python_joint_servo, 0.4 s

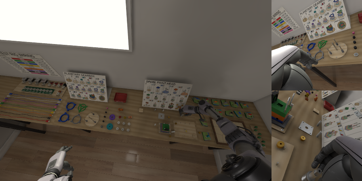R joints -12 49 58 103 -52 -91, 275 -575 53, 0 0 -100, 79 62 0, 26, tips 15 26 124, 22 67 125, 5 68 125, -11 40 66, -27 38 59. L joints -19 19 133 11 -76 14, 369 319 271, 0 0 -100, -100 0 0, 96, tips 15 12 123, 26 -105 124, 5 -106 125, -16 -106 122, -40 -102 103. Torso joints 762. Base. Head -28 58. Camera 221 -32 961, 47 -25 -85, -47 -88 0
right.servo_j([-0.201, 0.849, 1.021, 1.800, -0.901, -1.595])
right.gripper.move(0.026)
right.move_thumb(0.015, 0.026, 0.124)
right.move_index(0.022, 0.067, 0.125)
right.move_middle(0.005, 0.068, 0.125)
right.move_ring(-0.011, 0.040, 0.066)
right.move_little(-0.027, 0.038, 0.059)
left.servo_j([-0.332, 0.336, 2.328, 0.191, -1.328, 0.236])
left.gripper.move(0.096)
left.move_thumb(0.015, 0.012, 0.123)
left.move_index(0.026, -0.105, 0.124)
left.move_middle(0.005, -0.106, 0.125)
left.move_ring(-0.016, -0.106, 0.122)
left.move_little(-0.040, -0.102, 0.103)
torso.move(0.762)
base.move(0.000, 0.000, 0.000)
head.move(-0.488, 1.012)

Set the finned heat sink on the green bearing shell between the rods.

right.servo_j([-0.202, 0.849, 1.023, 1.799, -0.900, -1.594])
right.gripper.move(0.017)
right.move_thumb(0.015, 0.030, 0.124)
right.move_index(0.022, 0.061, 0.125)
right.move_middle(0.005, 0.064, 0.125)
right.move_ring(-0.012, 0.040, 0.066)
